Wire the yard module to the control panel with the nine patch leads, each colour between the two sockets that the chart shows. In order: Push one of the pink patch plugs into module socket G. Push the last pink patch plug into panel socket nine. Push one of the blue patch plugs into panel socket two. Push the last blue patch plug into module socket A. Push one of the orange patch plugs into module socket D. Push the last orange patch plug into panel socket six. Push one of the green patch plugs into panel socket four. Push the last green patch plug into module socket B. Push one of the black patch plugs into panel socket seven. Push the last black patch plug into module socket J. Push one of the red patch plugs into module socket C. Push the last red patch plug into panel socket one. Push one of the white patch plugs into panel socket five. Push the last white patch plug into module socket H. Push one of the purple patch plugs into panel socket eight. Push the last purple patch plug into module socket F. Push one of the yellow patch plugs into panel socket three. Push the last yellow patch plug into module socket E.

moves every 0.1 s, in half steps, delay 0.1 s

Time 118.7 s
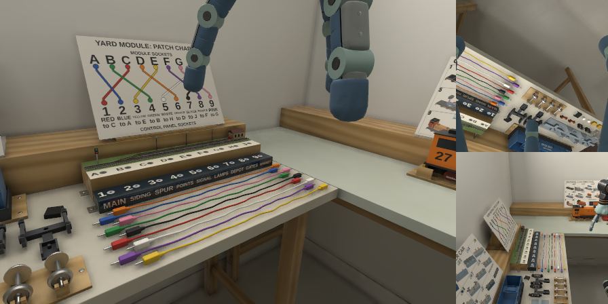C519 R510505306500600500425500434142t500418647i571541647m429541647e580410266

hold
B504499499
B514496496
B527492492
B540489488
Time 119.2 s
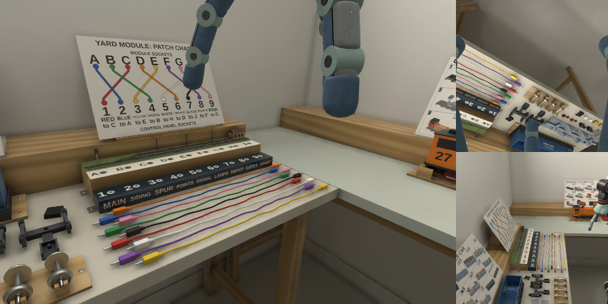C519 R509505311500600500424500435142t500418647i571541647m429541647e578410271

B550486486
B555484484
B557483483
B555484483
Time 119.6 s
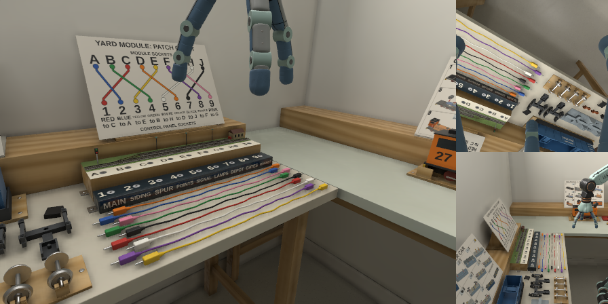C519 R502505334500600500422500438142t500418647i571541647m429541647e571410287

B551485485
B543488488
B532491491
B519494494
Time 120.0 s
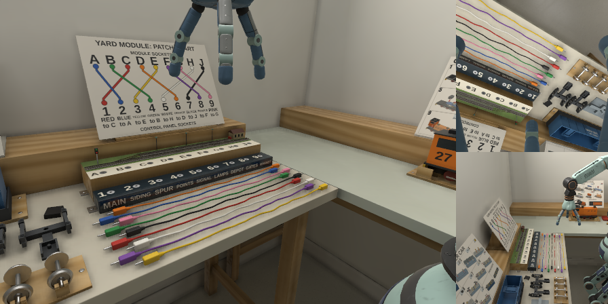C519 R496505358500600499419500441142t500418647i571541647m429541647e562410309

hold
hold
hold
hold
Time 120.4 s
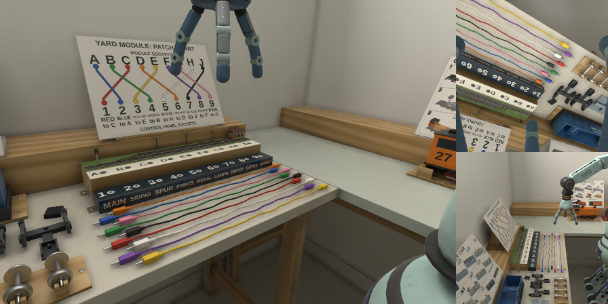C519 R496505361500600500419500442142t500418647i571541647m429541647e561410314

hold
hold
hold
R496508501496506501500t500502500i498499500m502499500
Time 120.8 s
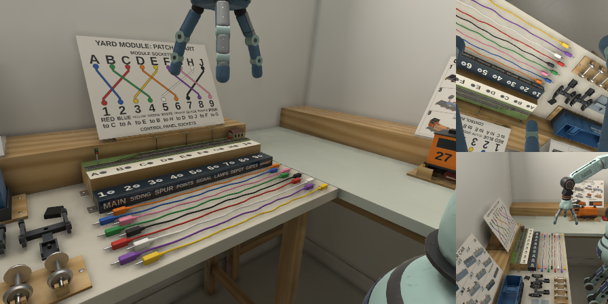C519 R495505361500600499419500442142t500418647i571541647m429541647e561410314

R489518506493512503500t500512500i490494500m510494500
R487522508491514505500i490494500m510494500
R489520506491514505500t500510499i491495499m509495499
R489520504491514505500t500507499i491495499m509495499
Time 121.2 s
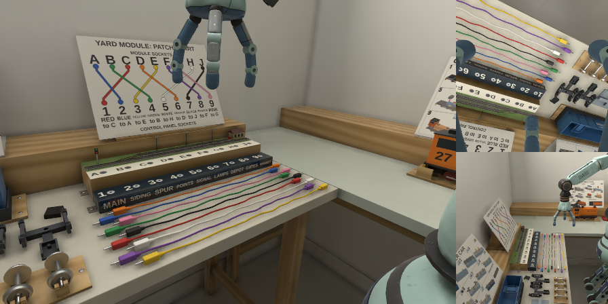C519 R493509362498600494414495449125t500429647i561535647m439535647e558411316

R487522506491514505500t500506500i490495500m510495500
R487522508489516504500t500505500i489494500m511494500
R487522506491516505500t500506500i489494500m511494500
R489522506491514505500t500507500i490494500m510494500
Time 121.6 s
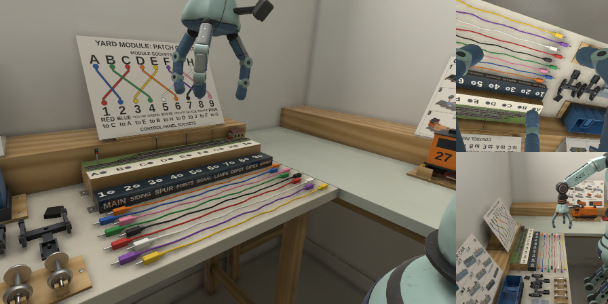C519 R490513363494599487409489460102t500437646i549529647m451529647e554412320

R489520504491514505500t500508500i490494500m510494500
R487522506491514505500t500509500i490494500m510494500
R487522506491514505500t500509500i490494500m510494500
R487522506491514505500t500509500i490494500m510494500
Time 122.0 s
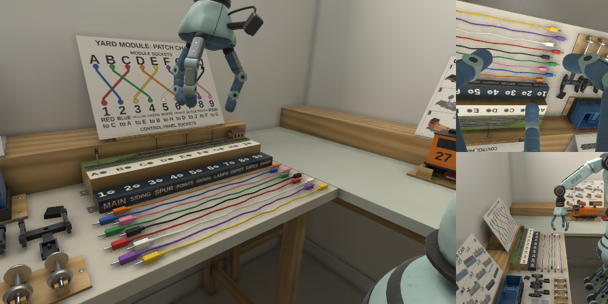C519 R487518364489598482406484471077t500447646i537522647m463522647e550413324

R487520506491516505500t500512500i490494500m510494500
R489520506491516505500t500512500i490494500m510494500
R489522506491514505500t500512500i490494500m510494500
R487524506489514504500t500512500i489494500m511494500
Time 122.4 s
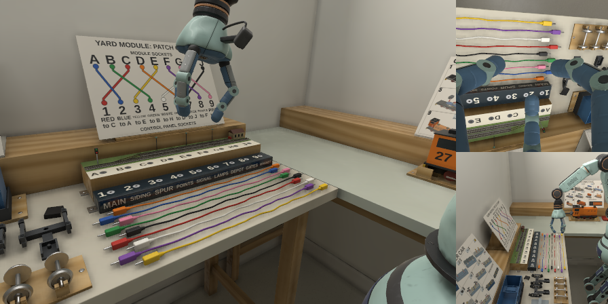C519 R484523365483596477404479483049t500461647i526515647m474515647e547415328

R487524506489514504500t500512500i495497500m505497500
R485526508491514505500t500512500i495497500m505497500
R483528507491514505500t500506500i498499499m502499499
R483530507491514505500t500507497i487493495m513493495
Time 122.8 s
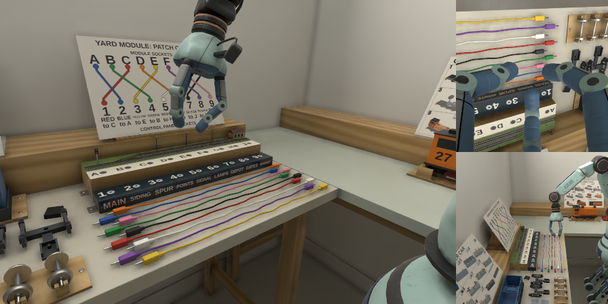C519 R480529367477593471403475497026t500477647i517510647m483510647e542418335

R483532507491516505500t500504500i499499500m501499500
R483532507491516505500t500508497i492495496m508495496
R483530507491514505500t500516493i483490489m517490489
R483530507491514505500t500501500i499500500m501500500
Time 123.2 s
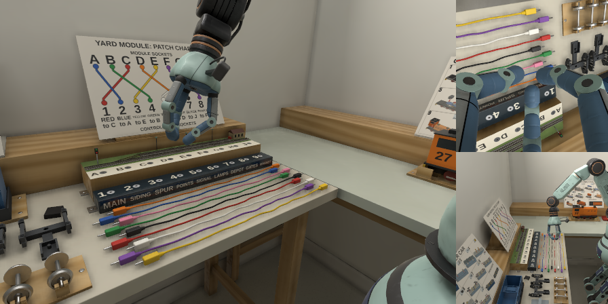C519 R477535368471590468404472509011t500484644i510506644m490506644e539421339

R483530507491514505500t500495504i509505505m491505505
R485530508491514505500i510507505m490507505
R485530508491516505500
R483530507491516505500
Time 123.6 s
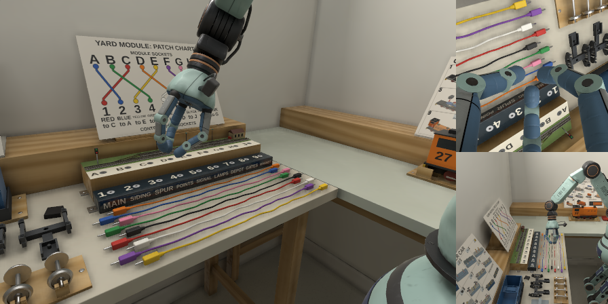C519 R473542370465587465407471521018t500482647i514508646m486508646e535425345

R483532507491514505500
R480536509493512505500
R476540509493510503500
R476542509493510503500
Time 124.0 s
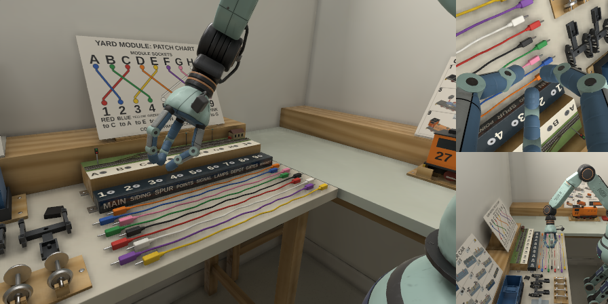C519 R468549372459583463410470532021t500482647i516509646m484509646e531430350

R476544510495510503500
R476544510495510503500
R476544509493510503500
R478542509493510503500
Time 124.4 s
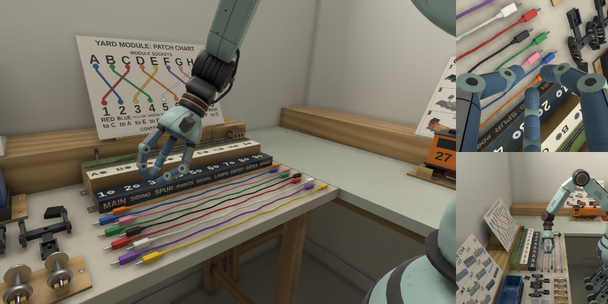C519 R463559374454581463413470540021t500482647i516509646m484509646e526438356

R480536509495508503500
R489520506
R496506501500502502500
hold
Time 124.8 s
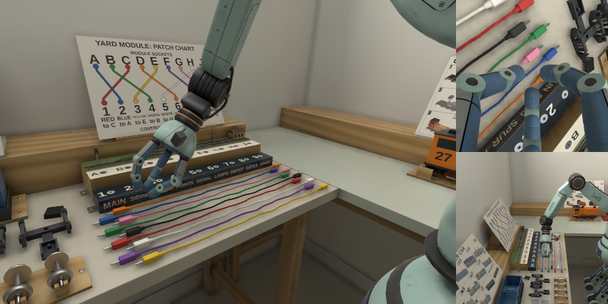C519 R459565375451579462416469545021t500482647i516509646m484509646e522444361

hold
R489512490500502500500
R476526482
R467534475
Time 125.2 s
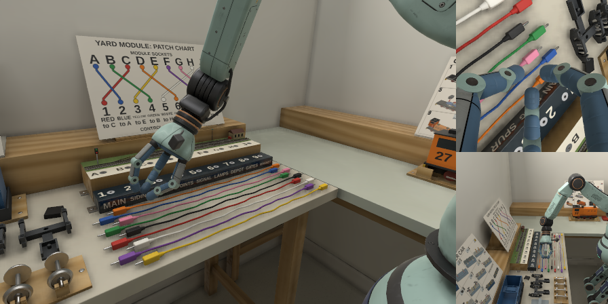C519 R457568373451579463416469546021t500482647i516509646m484509646e520446361

R464536474
R473532480
R486528488500502500500
R495524495
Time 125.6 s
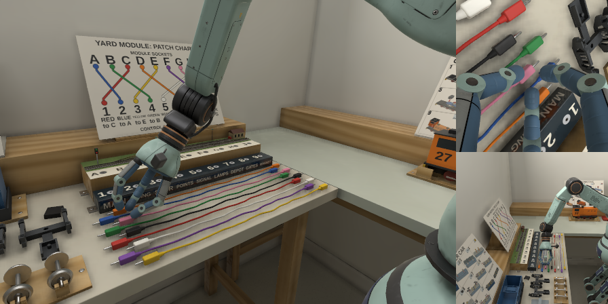C519 R451574369451579463416470546021t500482647i516509646m484509646e516450361

R498522500
R500516500
R500510500t500506500i496498500m504498500
hold
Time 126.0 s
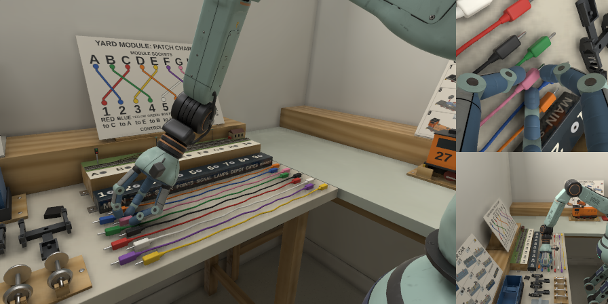C519 R451578368451579463417470546019t500484646i516509646m484509646e514453362

R498508502i496498500
Rt500498500i496498500m498500500
Ri496498500
Ri496498500
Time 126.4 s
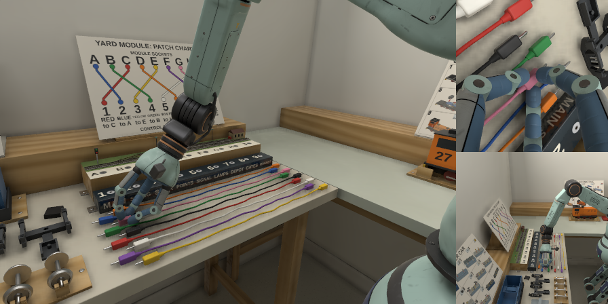C519 R451578368451579463417470546012t500488646i511507647m487509646e514454362

Ri496497500
Rt500500501i497498498m501498499
R500506500t500504499i493496496m506495498
R500504500m506495497
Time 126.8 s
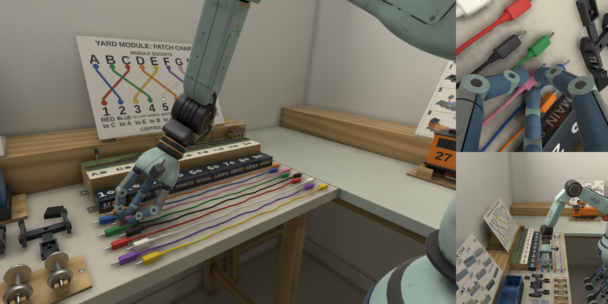C519 R451578369450579463417469546011t500487646i510506647m486509646e514454362

R500490500
R500474500t500504498i492496496m506495497
R500464500502498498500t500505498i494497497m507495497
R498462498505496497500t500506497i495497497m508494496
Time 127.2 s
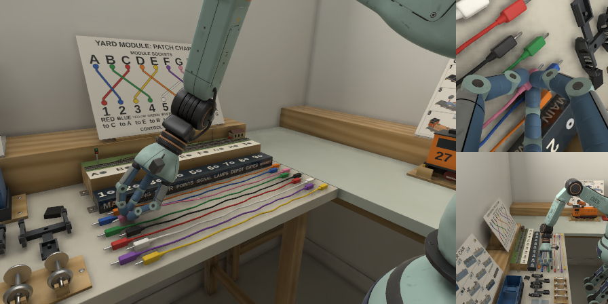C519 R451575369451579463417469546006t500488646i505503644m488509646e514452361

R496462497511494492500t500507497i494497497m509493495
R494460497520490487500i495497497
R495452495526486486500
R495444493527484484500t500508496m509493494
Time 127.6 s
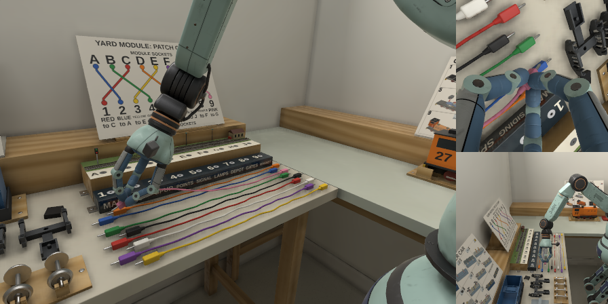C519 R450565368460587472411471535004t500488646i503502643m488508646e517441352

R493442495527484482500t500509495i494497496m511492493
R493444495529484482500t500510495i493496495m512491493
R493446495529484482500
R495448495527486484500t500510495m512491492
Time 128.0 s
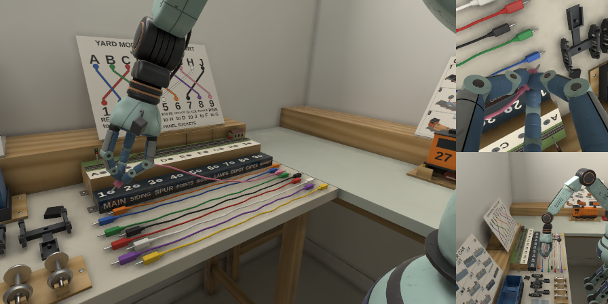C519 R449552367474596487404477518003t500488646i502501643m489508646e519433342

R494458497523490485500
R496470497516492488500t500508496i496497498m510492494
R498484500t500507497i497498499m509492495
R500494500502498498500i498499499m508493495
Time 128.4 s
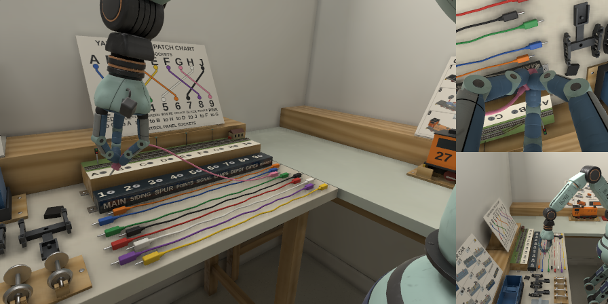C519 R449545367482598498402482510003t500488646i502501643m489508646e520429337

R500500500
hold
hold
hold
R513500518505498497500i499499499m507492495
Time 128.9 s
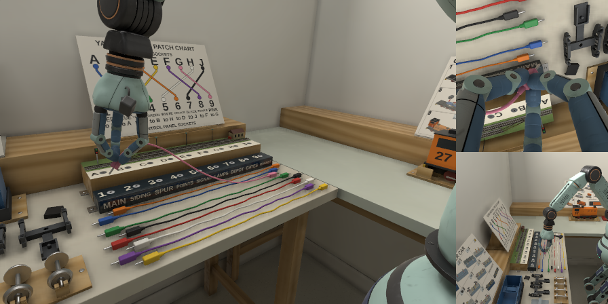C519 R449545367482598498402483509003t500488646i502501643m488508646e520429337

R526500540509494495500t500507496
R537500560513492492500i499499500m507493496
R549500576518490489500t500506497i500499500
R554500585520488489500
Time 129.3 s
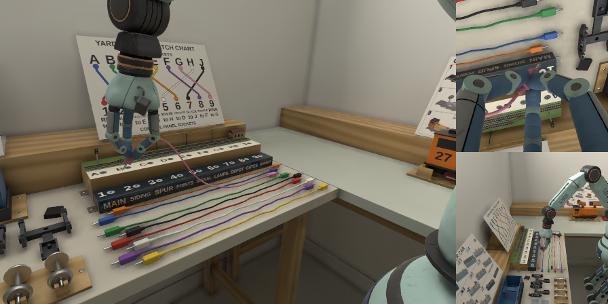C519 R455545377487599505401487503003t500488646i502501643m488508646e522429340

R557500590522488489500t500508496i498498498m508492494
R557500590522488487500i497498498m509491494
R555500589522488487500t500509495m510491493
R555500587522488487500i496498498m509491494
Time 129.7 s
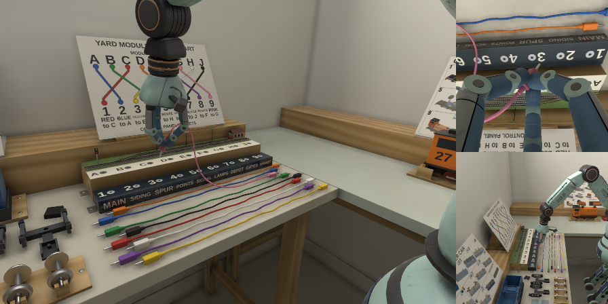C519 R466545395493598517400494494003t500488646i503501643m489508646e525430343

R557500590522488487500
R557500590524488488500i497498498
R557500590524488488500
R557500590522488487500
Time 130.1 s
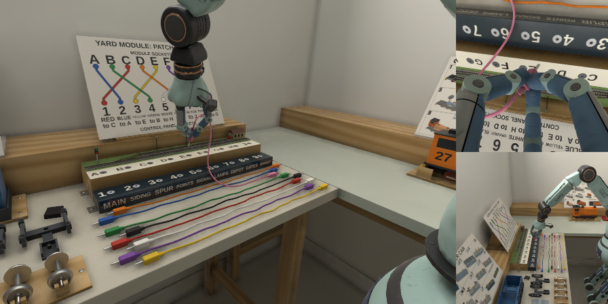C519 R480546418500594535402506483003t500488646i502501643m489508646e528431349

R555500589522488487500
R555500587522486487500
R554504583522486487500
R541526561522490489500
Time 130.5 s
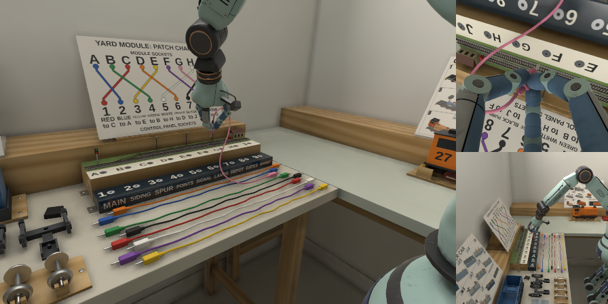C519 R492546437504587549405518475003t500488646i502501643m489508646e530434356

R523546538520492491500
R507550517511494494500
R501540504
R500522500t500507496i499499500m507491495
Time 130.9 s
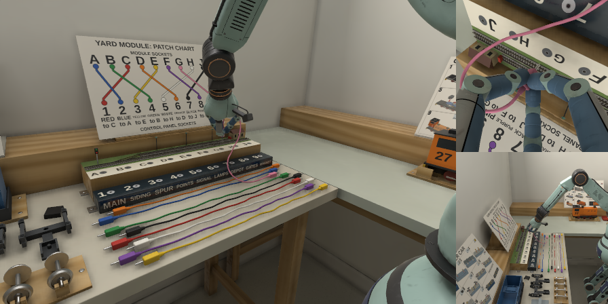C519 R497553445506582558408526472003t500488646i502501643m489508646e529439360

R500508500502500500500t500506497i502500501m506492496
hold
hold
R499506496500500498500
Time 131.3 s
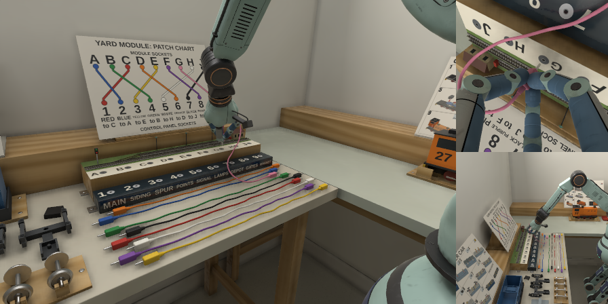C519 R497556445505581558408526472004t500488646i503501643m488508646e528441361

R497512493
R496512497
R498508502
R497506504
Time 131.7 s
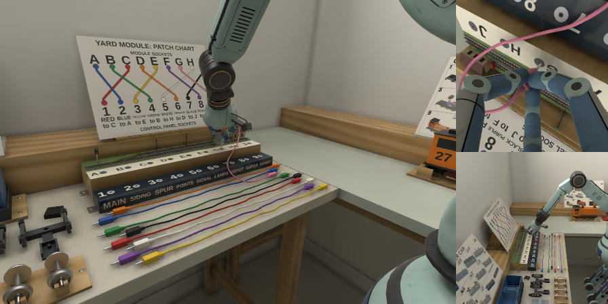C519 R497558444506581559408527472004t500488646i504502644m488508646e527442362

R497504506
R499504504
R499506504
R500508502
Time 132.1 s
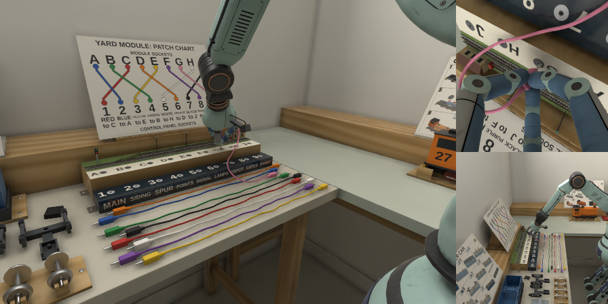C519 R496559445506581559408527472004t500488646i504502644m488508646e526443362

R500510502t500508496i498499499m507492495
R500514502i496498498m508492495
R500516502t500510495i494497496m510492494
Ri494497496
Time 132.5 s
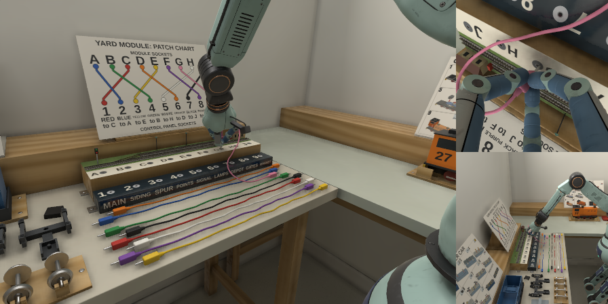C519 R496560446506581559408527472004t500488646i503501643m488507646e526444363

Ri495497497
hold
hold
R502498502
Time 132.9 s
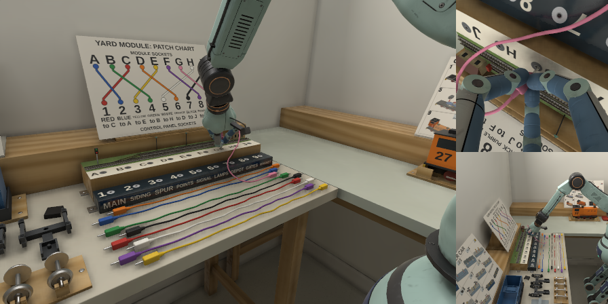C519 R496561446506581559408527472003t500488646i502501643m488507646e526444363

R502490502
R500486502
R500484498t500506497i501500500m506494496
R501484494
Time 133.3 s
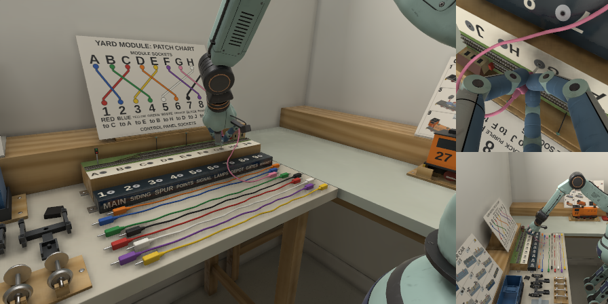C519 R496559446506581559408527472002t500488646i501501642m488508646e526443363

R503486492
R503492494
Ri499499499
hold
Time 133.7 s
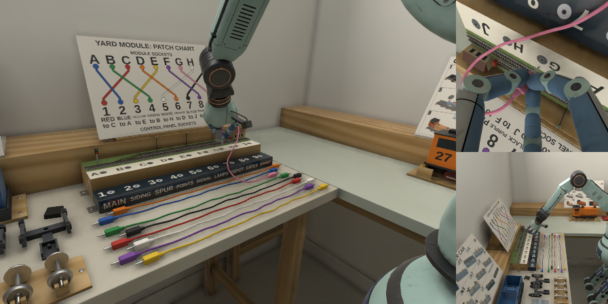C519 R497556445506581559408527472003t500488646i502501642m488508646e527441361

hold
R500508498507500497500
R501514496513500496500
R499516496515500496500
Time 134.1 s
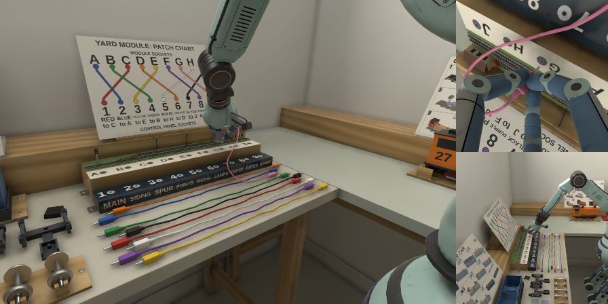C519 R497557444507579561408529473003t500488646i502501642m488508646e527441361

R498516498515500496500
R498512502
R497508504
R499506504
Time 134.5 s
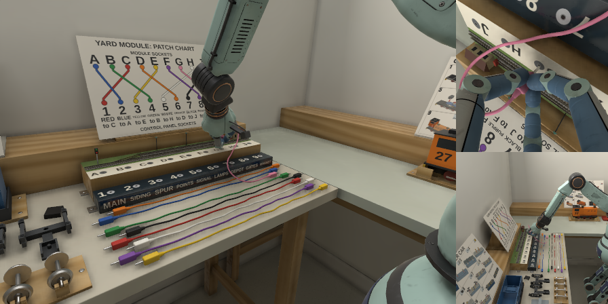C519 R496560445509573567409533476003t500488646i502501642m488508646e524444362

R499506506
R497504506
R497504504
R500506502
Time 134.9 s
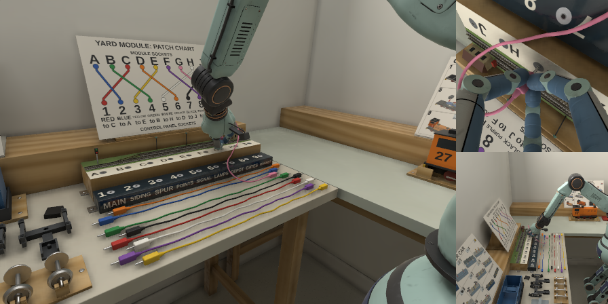C519 R496561446509574567409533476003t500488646i502501642m488508646e523445363

R502508500
R500510500i500500501
R500512502t500508497i499499500m507493496
Rt500509496i497498498m509492495
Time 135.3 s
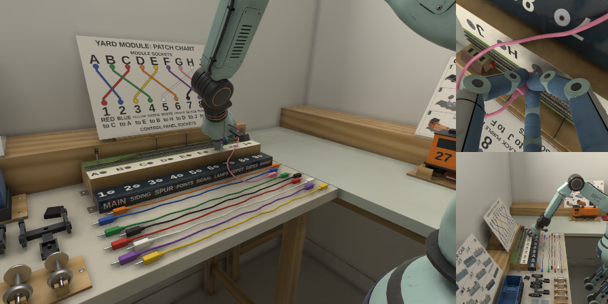C519 R496562446509573567409533476003t500488646i502502642m488508645e523446363

Ri496497497m510492494
hold
hold
R500502500t500505498i498498499m505496498
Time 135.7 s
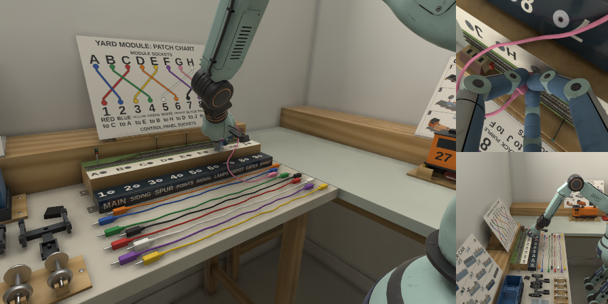C519 R496563446509573567409533476003t500488646i502501642m488508645e523446363

R500500500498500500500t500501500i500500501m500500501
R501494504486500502500t500498500i502501500m498501500
R503490509473500502500t500497499i503502500m497501499
R502486510469500503500t500498499
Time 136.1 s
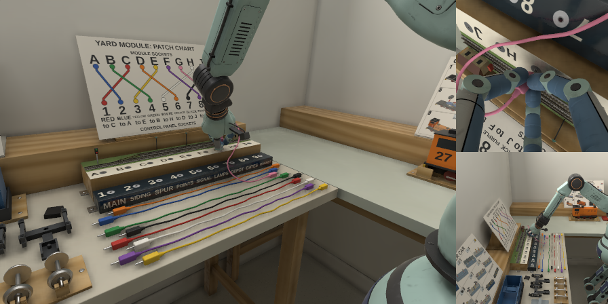C519 R496562446508578562409531474006t500486646i502502642m487509646e524446363

R500484510469500505500
R501484508467500505500i501501500
R501486508467500505500m503499500
R499488508467500505500
